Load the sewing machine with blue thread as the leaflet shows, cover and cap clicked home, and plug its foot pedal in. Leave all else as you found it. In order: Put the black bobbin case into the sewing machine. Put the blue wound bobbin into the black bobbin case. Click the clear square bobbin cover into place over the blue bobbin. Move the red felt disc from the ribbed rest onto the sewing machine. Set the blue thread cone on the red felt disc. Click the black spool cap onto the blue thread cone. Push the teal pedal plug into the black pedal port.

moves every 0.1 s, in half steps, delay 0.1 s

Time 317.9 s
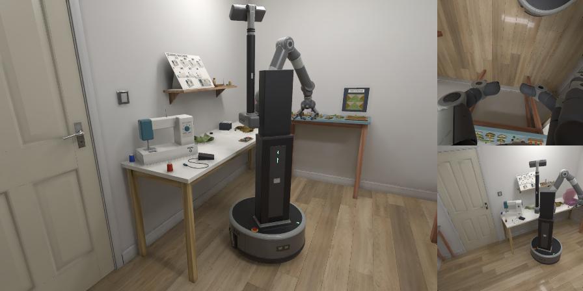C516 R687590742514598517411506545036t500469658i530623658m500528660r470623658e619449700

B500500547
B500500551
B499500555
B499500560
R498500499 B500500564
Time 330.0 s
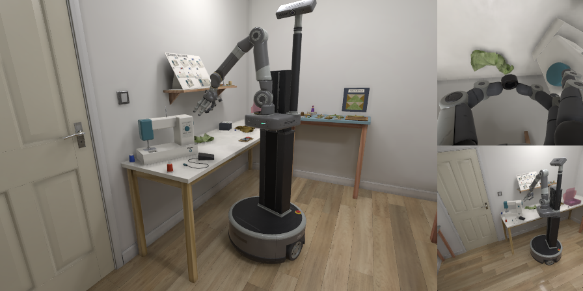C516 R474561711466591525436497423024t500474658i530608670m500522660r470600674e567440659

R455488378498508499500
R445496381497510500500
R440504385497510500500
R436510387500510500500
R429518394500510500500
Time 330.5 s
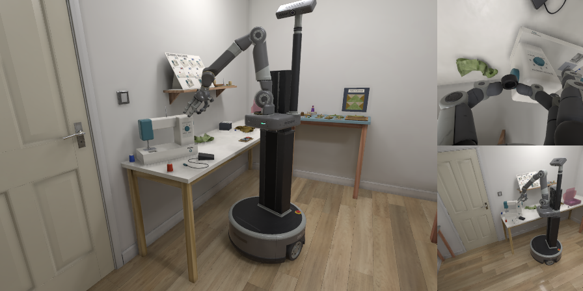C516 R460559679469591527430497429024t500474658i530608670m500522660r470600674e564440655

R419528400499510502500
R413538412497508500500
R409544422499508502500
R405548426499508502500
R403550430499508502500
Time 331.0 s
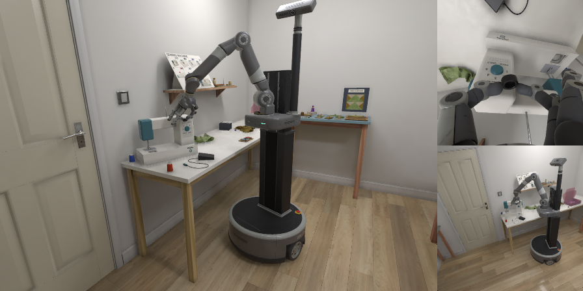C516 R437569654472591530423498436024t500474658i530608670m500522660r470600674e538447650

R400554437499506502500e397566472
R397556445499506502500
R395560454499506502500
R394560458500504503500
R403556464500504503500
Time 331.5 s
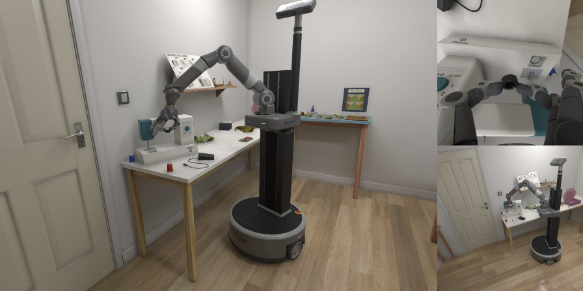C516 R409585638475591532419498442024t500474658i530608670m500522660r470600674e509466641

R413550469
R427540474499502504500
R441532479
R457522488499500502500
R472514494499500502500
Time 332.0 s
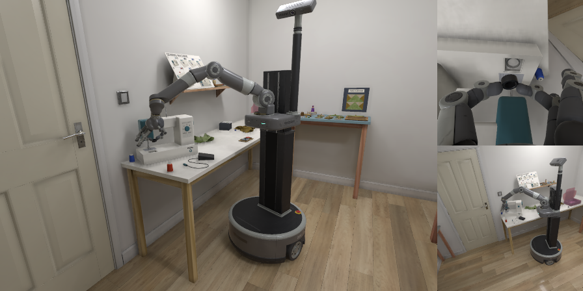C516 R389597630475591533417498445024t500474658i530608670m500522660r470600674e492490633

R486506499t500502500
Ri500501499m500496498r500504498
Ri500503498r500506496
R499500502r500508496
Rr500506496
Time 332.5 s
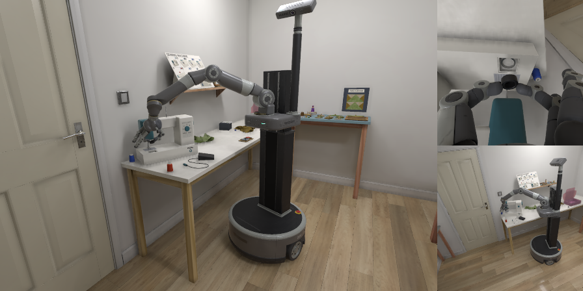C516 R386598630475591533417497445024t500474658i530609669m500522660r470604672e490494633

R498512503i500502498r500504497
R496526509
R494540515500502500500
R493544517i500499500r500502499
R494548515
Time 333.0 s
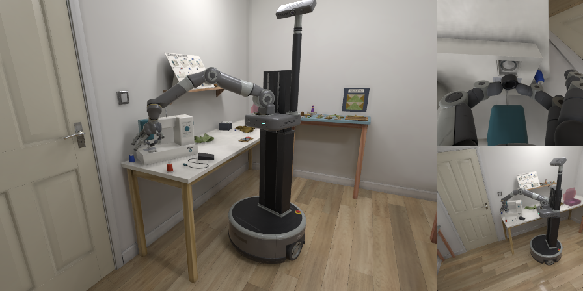C516 R385605632475591533416497446024t500474658i530612667m500522660r470609668e488498633

R495544511499500502500
R499538504
R500526500
R501520498
R500514500
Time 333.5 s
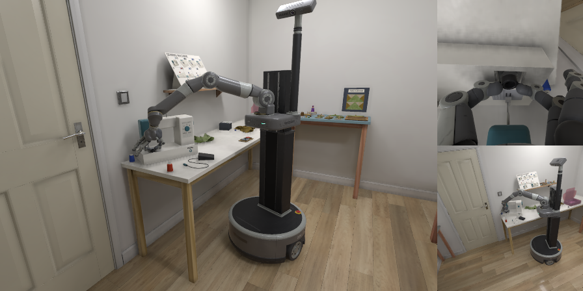C516 R384615634475591533416496446024t500474658i530610668m500522660r470611667e486504634

hold
R500502500
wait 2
Rt500501500m500498499
Rt500499500m500499500
Rt500498500m500502500
Rt500497500m500503500
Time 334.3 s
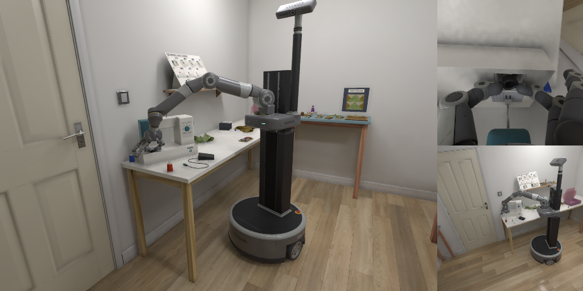C516 R384616634475591533416496446025t500474658i530610668m500522660r470611667e485505633

Rt500497500
hold
Rt500497501
Rt500497501
hold
R500500500t500497502
R500498500t500497502
Rt500497502
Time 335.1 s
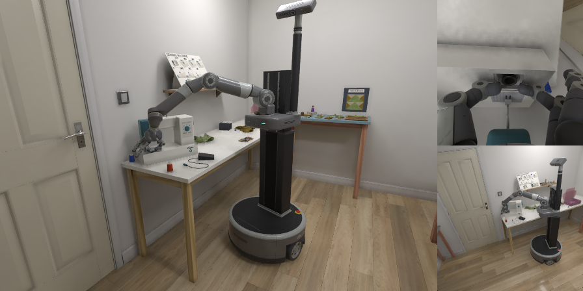C516 R384616634475591533416496446030t500472657i530610668m500525660r470611667e485505633

hold
R500500503t500497501
hold
R502492504
R505474504
R523456506500498500500i500501499m500501500r500501499e513452512
R546442508498496499500t500502500i500508495r500507495
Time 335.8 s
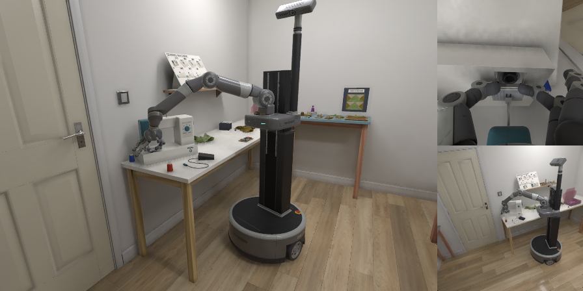C516 R384614634475591533416496446032t500469658i530610668m500525660r470611668e486503634

R572442513500494497500i500510493r500510493
R594450516500492497500t500503499i500510493r500510493
R609456520498490496500i500508494r500508494
R617458526498488496500
R618458531498486496500i500503497r500502498
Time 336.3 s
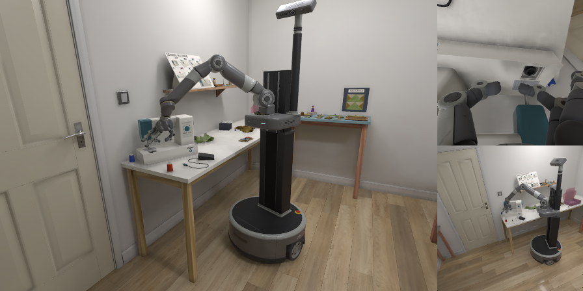C516 R405600637473592530420496440031t500471658i530621660m500526660r470622659e500477639

R619460537497484493500r500501499
R619462544497480493500
R616466552499478494500i500501499r500503497
R609468561500474493500
R596474572499468492500
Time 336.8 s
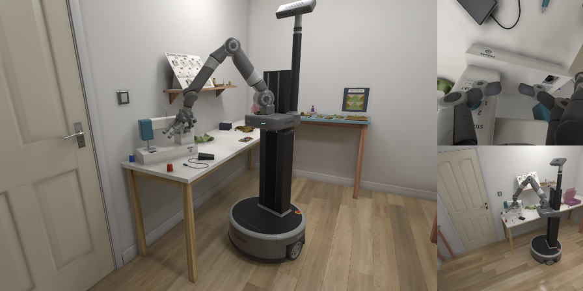C516 R438589648471593523432497427031t500471658i530624657m500526660r470623659e525453648

R582480581499466492500
R561486579499470494500
R544492569501474496500
R536498566501474496500
R534502569499474494500
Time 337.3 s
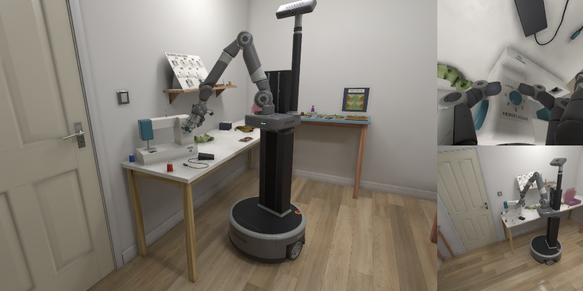C516 R458584667470594514457499410031t500472658i530625657m500526660r470622659e544444659

R530502571500476497500
R528506570500476497500
R526510573501476496500e508502533
R525516582501476496500e498506533
R523520588501476496500e494510543
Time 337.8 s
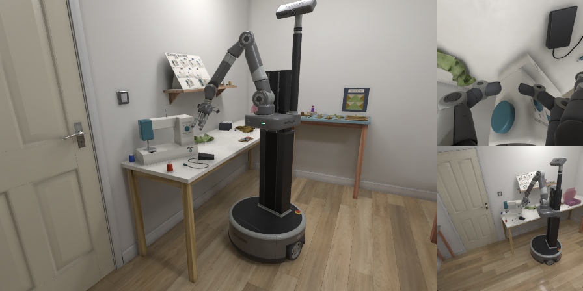C516 R467585686471595506479500402031t500472658i530625657m500526660r470622659e550444669

R523524598501482496500e491514557
R522534610501490496500e484522570
R515542619502500497500
R509548620502510497500
R502550617502520497500
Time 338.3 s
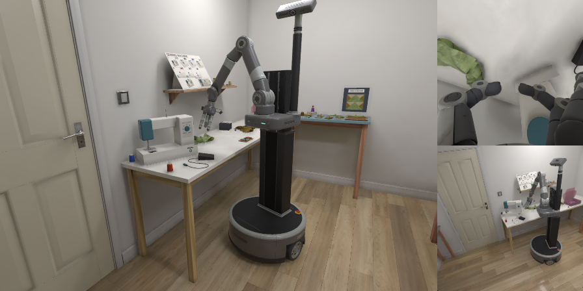C516 R473594714474596503492500400031t500472658i530625657m500526660r470622659e546449686

R496552615502530494500
R489552611502536494500
R485550600502540497500
R483544584504538498500
R484534570504532498500
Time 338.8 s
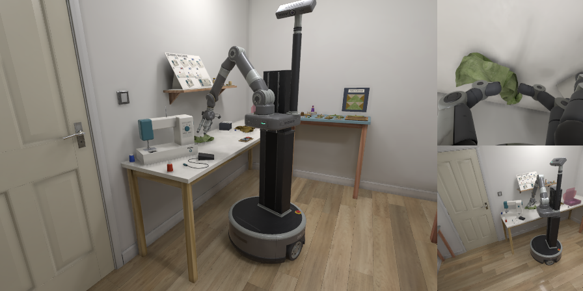C516 R472608745480598509464501407031t500472658i530625657m500526660r470622659e534462702

R487526552501526498500
R490518537501518498500
R494510523503510500500
hold
R500500500
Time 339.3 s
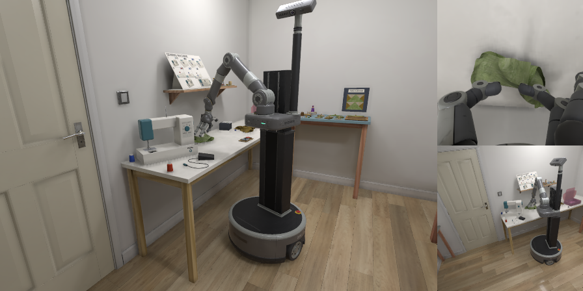C516 R469615759484598513445502416031t500472658i530625657m500526660r470622659e525471706

hold
hold
R500500500 B498500501
B493500503
B484500505
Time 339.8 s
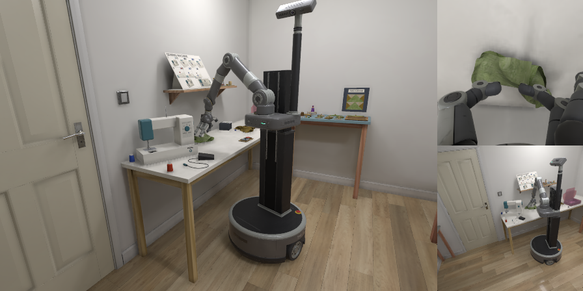C516 R470615759484598514445503416031t500472658i530625657m500526660r470622659e525471706

B474500507
B465500509
B457500511
B451499514
B445499516
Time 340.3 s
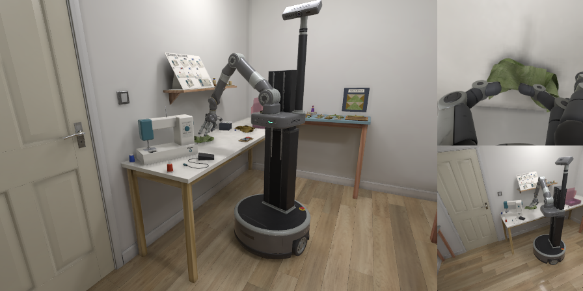C516 R479615766484598514447503415031t500472658i530625657m500526660r470622659e536471714

B440499515
B436499515
B433499517
B431499518
B431499518
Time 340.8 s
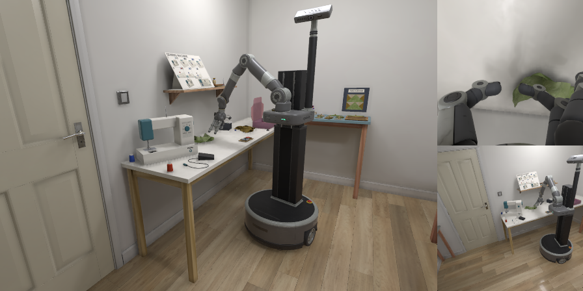C516 R498615781483598513453503412031t500472658i530625657m500526660r470622659e558471733

B432499518
B435499517
B439499516
B443499514
B449499513
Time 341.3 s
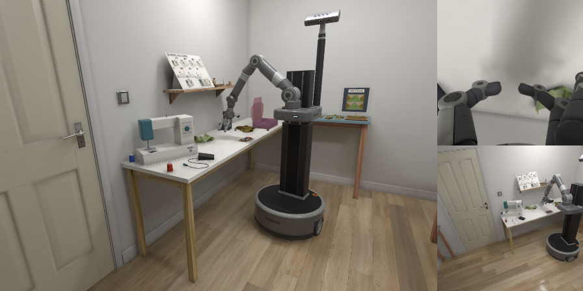C516 R519615800482598511460503409031t500472658i530625657m500526660r470622659e581471755

B456499511
B464500509
B472500506
B480500505
B490500504
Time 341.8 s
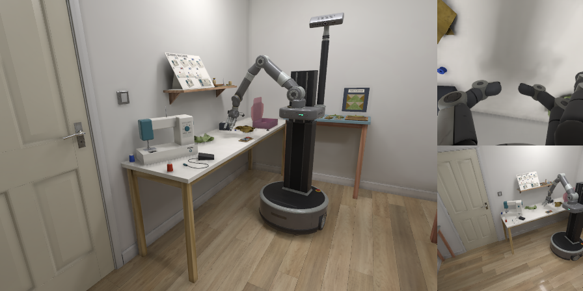C516 R530615812481598510463503407031t500472658i530625657m500526660r470622659e595471769

hold
hold
hold
hold
hold
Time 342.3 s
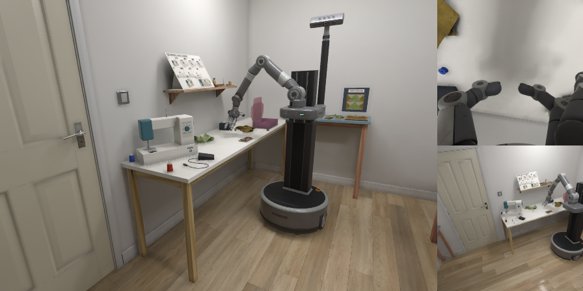C516 R531615812481598510463503407031t500472658i530625657m500526660r470622659e596471771

hold
R502502514498496499500
R508504530498494496500
R512508551497490493500
R514510567497484493500
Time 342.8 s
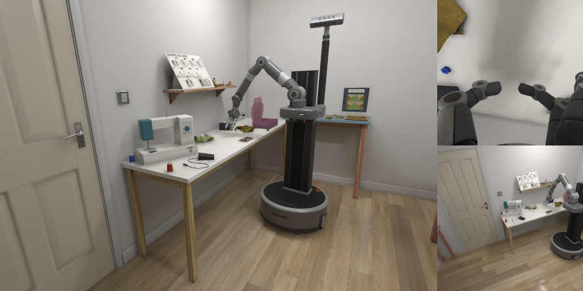C516 R532616816483598509467503406031t500472658i530625657m500526660r470622659e597472773

R518514585496480492500
R522516600495478489500
R523516605497476488500
R522516602497478488500
R520514591497480490500
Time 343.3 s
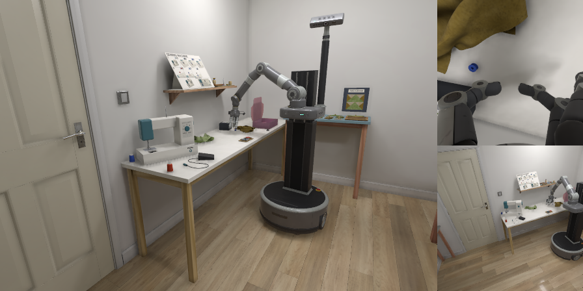C516 R538620842492600502487501401031t500472658i530625657m500526660r470622659e599484790

R517512579499482492500
R512510565500486493500
R510510551502488494500
R507506537501492496500
R507502525500494497500
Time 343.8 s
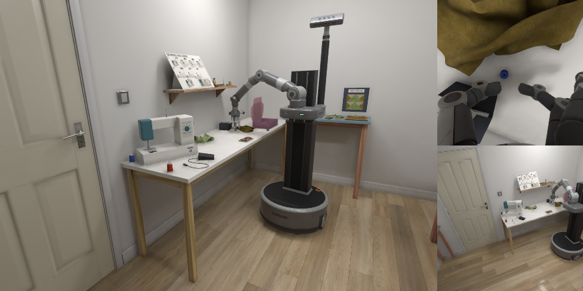C516 R542623860499600500502500400031t500472658i530625657m500526660r470622659e600498800

R503502512
hold
hold
hold
R500512500t500504500m500497500r500503498
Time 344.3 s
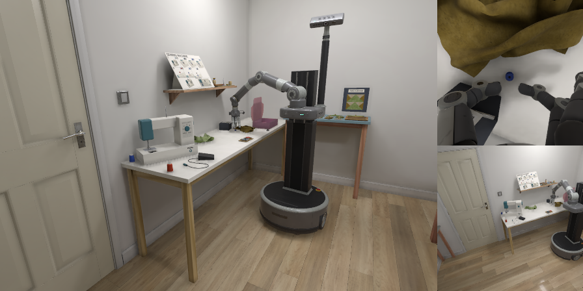C516 R542623863500600500504500400031t500472658i530625657m500526660r470622659e600502802

R498526499t500503499i500498502m500495498r500502498
R498534499t500503500i500500501m500497500r500502498
R500532500503500500500t500503499i500498502m500494498r500499501
R500526500t500508497i500494505m500488495r500493505
R500520497t500500499i500500499m500498500r500500499
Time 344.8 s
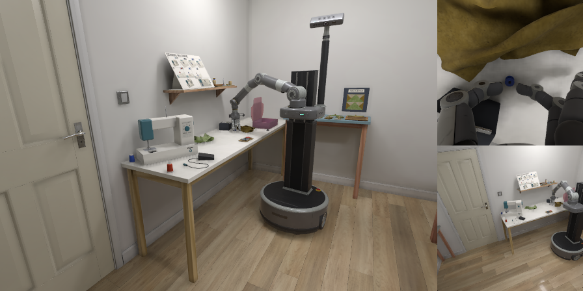C516 R542630863500600500504500400024t500475657i530625657m500522659r470624657e599505803

R500512500t500499501i500505496m500504502r500502498
Ri500503497
Ri500503497m500505502
Ri500505496
Rt500506500m500496500
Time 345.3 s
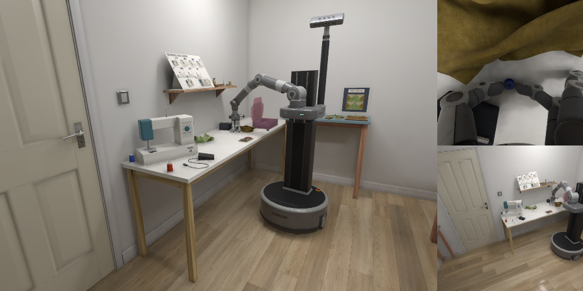C516 R542633862500600501503501400023t500476658i530618663m500521660r470624657e598507803

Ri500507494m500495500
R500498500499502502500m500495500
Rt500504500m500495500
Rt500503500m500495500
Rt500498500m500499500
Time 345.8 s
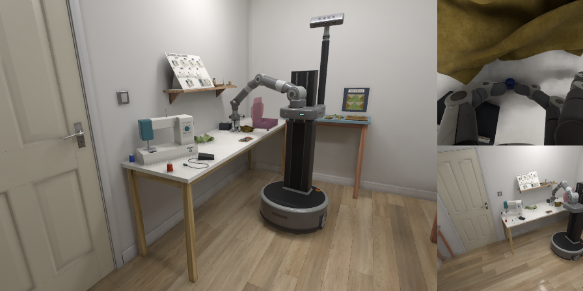C516 R542633862499600500503500400012t500481658i530624657m500517660r470624657e598507803

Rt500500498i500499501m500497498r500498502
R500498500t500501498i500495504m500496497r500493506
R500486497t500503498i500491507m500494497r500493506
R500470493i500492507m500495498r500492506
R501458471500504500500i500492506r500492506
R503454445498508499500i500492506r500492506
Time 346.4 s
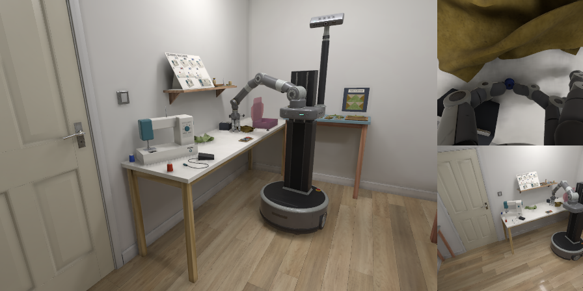C516 R542629862499600500503500400012t500480658i530617663m500515660r470618663e599504802

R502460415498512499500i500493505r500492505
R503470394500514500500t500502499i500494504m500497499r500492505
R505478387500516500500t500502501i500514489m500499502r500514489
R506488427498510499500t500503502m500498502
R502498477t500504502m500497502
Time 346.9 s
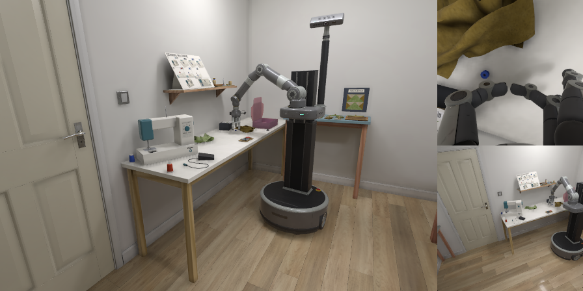C516 R542620841499600501493501400004t500483656i530609669m500510658r470607670e599484790

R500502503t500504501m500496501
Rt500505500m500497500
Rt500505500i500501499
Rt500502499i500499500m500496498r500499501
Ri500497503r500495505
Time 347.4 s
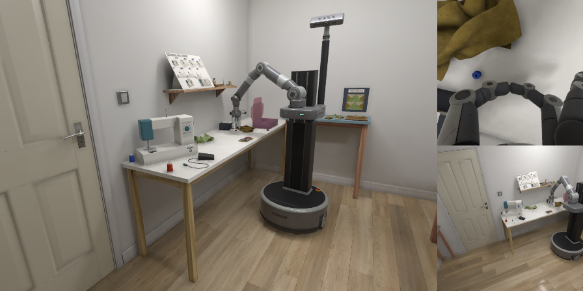C516 R543619835500600500490500401000t500488659i530624657m500508661r470624657e599483789

R499500512500498500500t500499498i500499501m500498498r500496504
R497502528500494500500t500494500i500503497m500506499r500499501
R496506549500490500500t500489501m500513499r500503497
R495508568500488500500t500489500i500503497m500514500
R498510570500488500500i500505496r500504496
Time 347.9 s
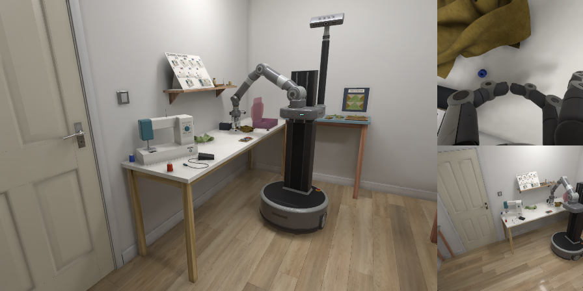C516 R542620841500600500494500400005t500484658i530621660m500512660r470621660e599487792

R502512566500490500500
R504510550502492501500i500504496r500503497
R505508534502494501500i500501499m500501500
R504504515
R501502506r500503497
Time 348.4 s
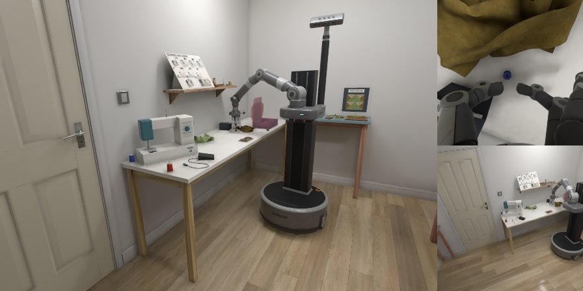C516 R543623857500600499503499400023t500476658i530625657m500522660r470620661e600497800

hold
Rr500503497
Rr500503497
R501510498r500503497
R500524500r500503497
R500532500r500504496
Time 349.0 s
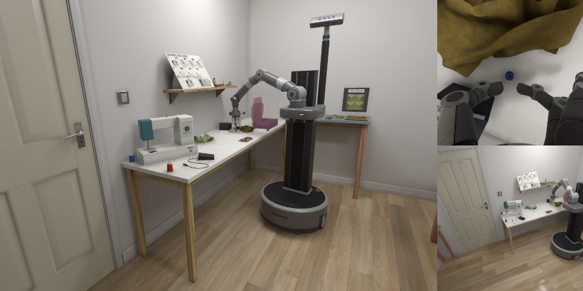C516 R543624858500600500503500400024t500475658i530625657m500522660r470617664e600498800

R500534500
R502532501r500506495
R502524501
R500514500
Rr500505496
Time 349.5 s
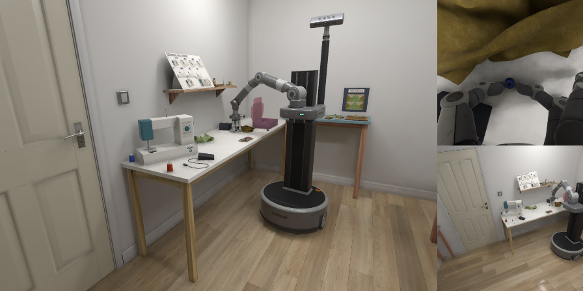C516 R543632858500600500503500400024t500475658i530625657m500522660r470617664e599503802

Rr500505496
Rr500505496
Rt500502500m500498500r500505496
Rt500505500m500495500
R500500500503500500500
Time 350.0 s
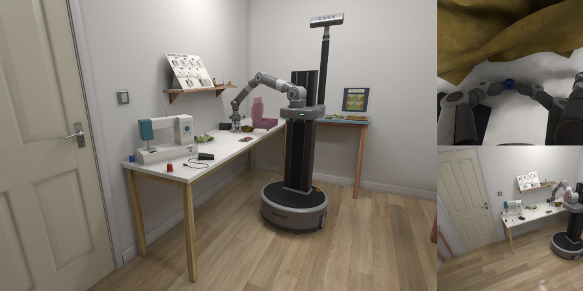C516 R543633858500600500503500400024t500475658i530625657m500522660r470622659e599504802

Rt500504500m500495500
Rt500503500m500495500
Rt500503500m500495500
Rt500499499i500499501m500499499
R501500498t500501498i500496504m500496497r500499501
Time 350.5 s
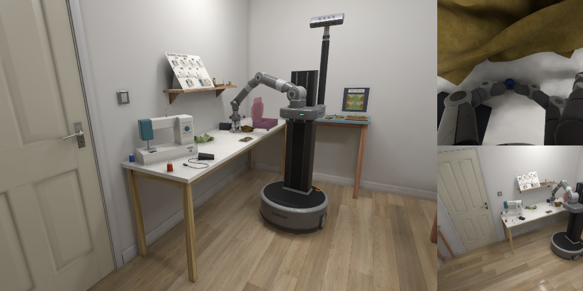C516 R543633858500600501503501400013t500480658i530625657m500516661r470623659e598503801

R501490498i500493506r500494505
R501472496t500503499i500492507m500496499r500492506
R498458472500504500500i500491507m500496499r500492507
R498452442498506499500r500492506
R497456412498510499500t500504499i500496503m500495498r500492505
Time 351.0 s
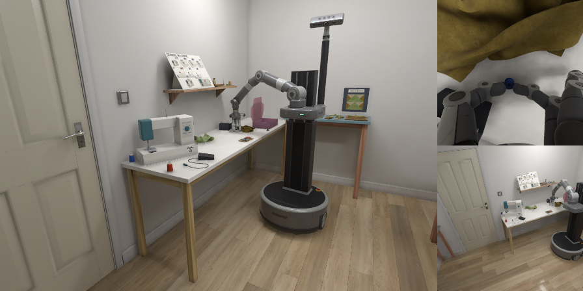C516 R543628855500600501502501400012t500480658i530616665m500515660r470615665e599498799

R499466388500516500500i500496503r500494504
R501474375500518500500i500496503r500496503
R504478372498518499500i500499501r500495503
R508482373498518499500r500497502
R511484372498518499500r500499500
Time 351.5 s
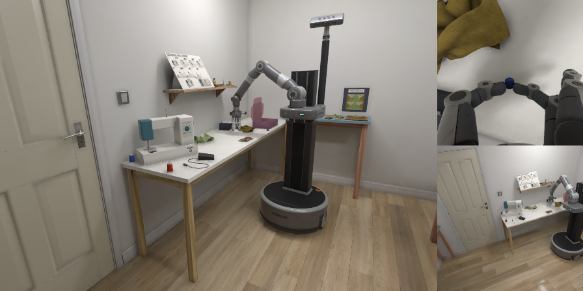C516 R543619825500600501488501401012t500480658i530610669m500516660r470607671e598479783

R512486371498518499500r500499500
R512488371498518499500
R515488373498520499500r500497502
R515488373498520499500r500496502
R514490382500518500500
